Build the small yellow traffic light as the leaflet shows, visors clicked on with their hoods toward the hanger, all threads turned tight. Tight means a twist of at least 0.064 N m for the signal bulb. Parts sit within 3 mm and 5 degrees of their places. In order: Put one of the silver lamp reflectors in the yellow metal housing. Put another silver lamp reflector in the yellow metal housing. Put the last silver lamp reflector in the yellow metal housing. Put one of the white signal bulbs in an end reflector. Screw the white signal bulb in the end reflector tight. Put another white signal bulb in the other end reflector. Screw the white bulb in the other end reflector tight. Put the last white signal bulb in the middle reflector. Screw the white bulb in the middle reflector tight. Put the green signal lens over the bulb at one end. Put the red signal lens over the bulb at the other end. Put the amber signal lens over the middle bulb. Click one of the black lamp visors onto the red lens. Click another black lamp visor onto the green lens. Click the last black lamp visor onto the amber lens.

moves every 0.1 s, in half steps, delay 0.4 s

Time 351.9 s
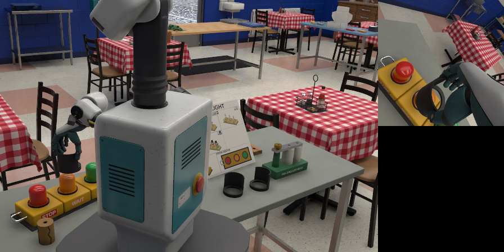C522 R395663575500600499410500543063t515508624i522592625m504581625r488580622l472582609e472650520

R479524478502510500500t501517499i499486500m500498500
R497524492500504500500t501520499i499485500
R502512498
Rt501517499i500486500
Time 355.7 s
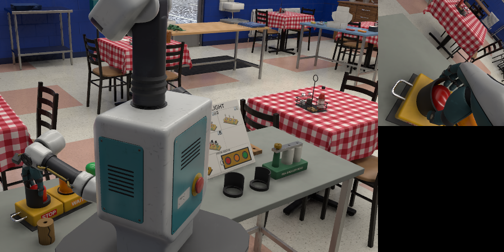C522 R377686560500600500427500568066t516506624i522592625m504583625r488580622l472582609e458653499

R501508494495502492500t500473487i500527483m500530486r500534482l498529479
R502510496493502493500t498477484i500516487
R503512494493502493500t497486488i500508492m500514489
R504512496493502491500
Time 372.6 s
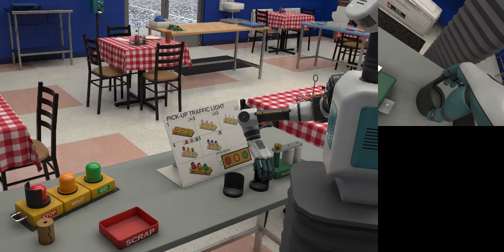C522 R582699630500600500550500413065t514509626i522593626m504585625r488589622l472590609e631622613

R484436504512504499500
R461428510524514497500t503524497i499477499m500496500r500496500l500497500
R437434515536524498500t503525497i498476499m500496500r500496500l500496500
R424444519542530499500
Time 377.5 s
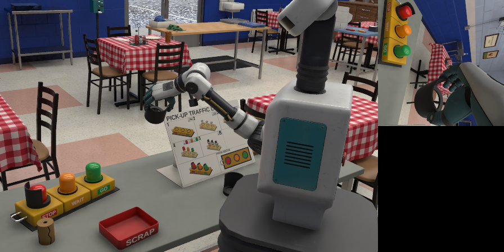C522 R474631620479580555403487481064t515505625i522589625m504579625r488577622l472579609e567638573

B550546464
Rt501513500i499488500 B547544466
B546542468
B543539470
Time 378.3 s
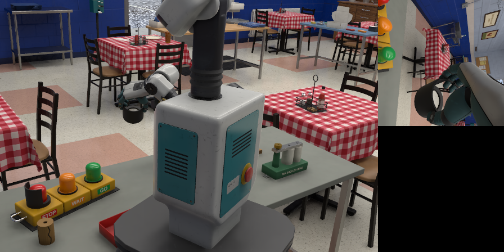C522 R451631619492580559401487504064t515506625i521589625m504579625r488577622l472579609e530638552

B521521484
B516516488
B511511492
B506506496
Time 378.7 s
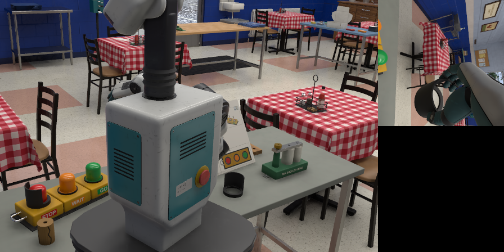C522 R443632620496581559401487510064t515505625i521589625m504579625r488577622l472579609e521638549

hold
hold
hold
hold
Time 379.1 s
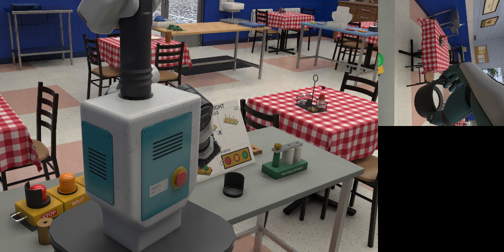C522 R440631621498580559402487514064t515505625i521589625m504579625r488577622l472579609e514638546

hold
R485508492494506499500
R476522487486514500500
R464540482474524501500
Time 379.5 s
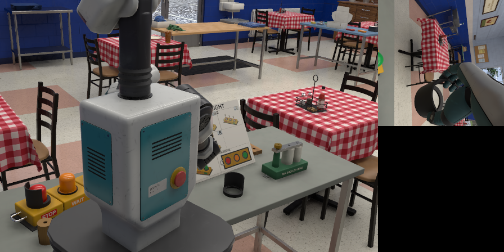C522 R441631621498580559402487514064t515505625i521589625m504579625r488577622l472579609e513638546

R455550477468530502500
R447558472464532504500
R442564468462534506500
R444564470463536510500
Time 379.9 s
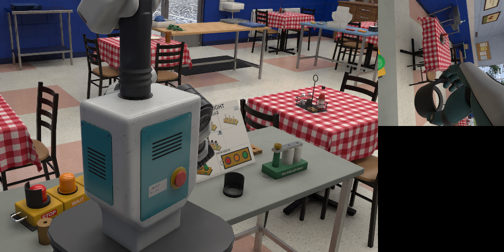C522 R437635619502584554403488521064t515505625i521589625m504579625r488577622l472579609e503642543

R446564470463536512500
R451560471465534514500
R457556475469530513500
R468552481477522511500
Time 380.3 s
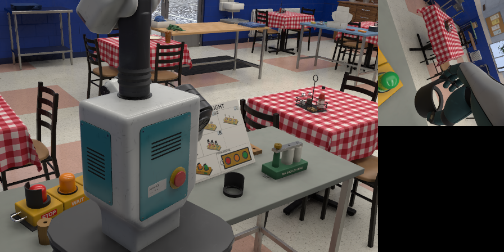C522 R428646614507594533409493542064t515505625i521589625m504579625r488577622l472579609e488645538

R478548486485516508500
R489538489
R495526494
R500512498
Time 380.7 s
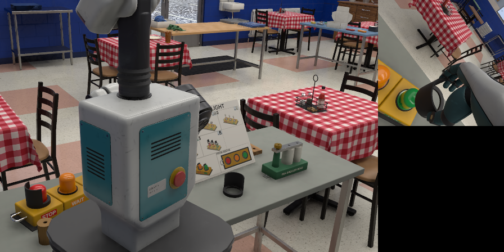C522 R418660608503600507423498563064t515505625i521589625m504579625r488577622l472579609e478647533

hold
hold
hold
hold
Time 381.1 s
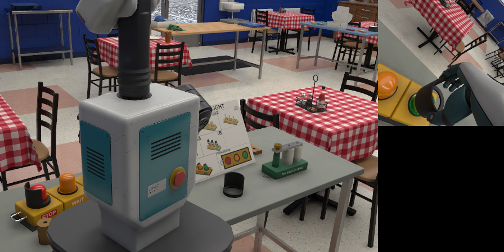C522 R415669606500600500427500569064t515505625i521589625m504579625r488577622l472579609e476648530

hold
R502496496
hold
R502496496
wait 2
R496506496502500498500
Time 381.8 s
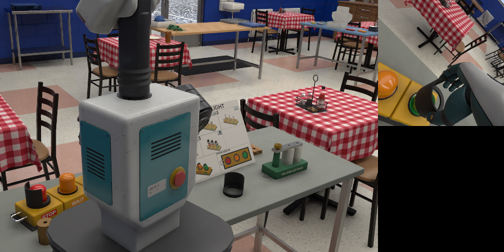C522 R415669606500600500427500569064t515505625i521589625m504579625r488577622l472579609e477649530

R493520495505500493500
R493538493
R497548494
R500554498
R502550498
R500542498
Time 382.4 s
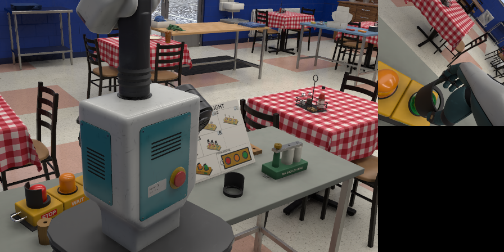C522 R414672606503600502427501569064t515505625i521589625m504579625r488577622l472579609e475649528

R500528496
R500514496
hold
Rt501514500
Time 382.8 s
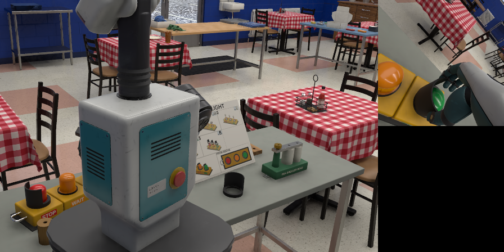C522 R414682606503600502427501569064t515505625i521589625m504579625r488577622l472579609e476651526

Rt501515500i499487500m500499500
Rm500498500
Rt501516500i500486500
Rt501512500i500489500
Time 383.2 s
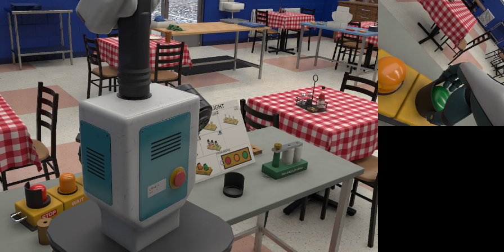C522 R414687606503600503427500569064t515506625i521589625m504579625r488577622l472579609e476652525

Rt500504500i500496500m500499500
R502498498t500499500i499501500m500501500r500501500l500501500
R502500496t500497500i499503500m500504500r500504500l500504500
R502500496498500498500t500495500i500505500m500506500r500506500l500506500
R500500496t500483498i500512500m500525500r500521500l500518496
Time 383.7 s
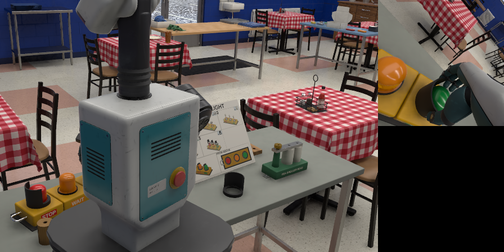C522 R414687606503600502427501569064t515506625i521590625m504579625r488577622l472579609e476652525

R500502498498502496500t500477494i500525492m500535495r500529497l499529487
R502506496495502494500t500473489i500532482m500540485r500541486l498531482
R501508494493502495500t498475484i500526483m500528483r500534482l498526479
R503510494491502495500t498483488i500514488l499515486
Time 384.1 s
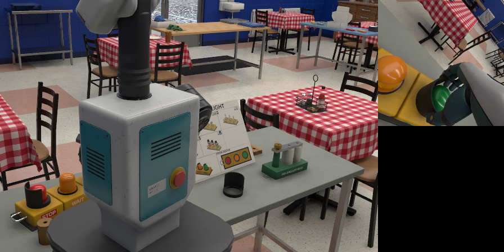C522 R414687606503600502427501569071t515503625i521593625m504583625r488581622l472583609e476652525

R504512496491502493500t501491492i500505494l499508491
R504512496491502493500t501497496
R503514494489502493500
R503514494489502493500l500501499
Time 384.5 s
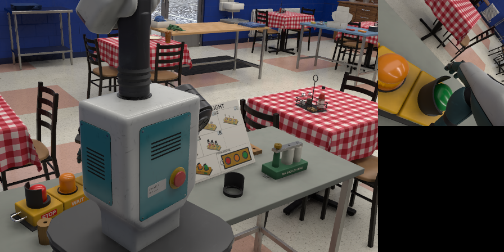C522 R414689605507600498428507569096t514469612i521628610m504627611r488626609l470620589e475650526

R504514496491502493500
R504512496491502493500
R502510496493502495500
R502504496496502496500
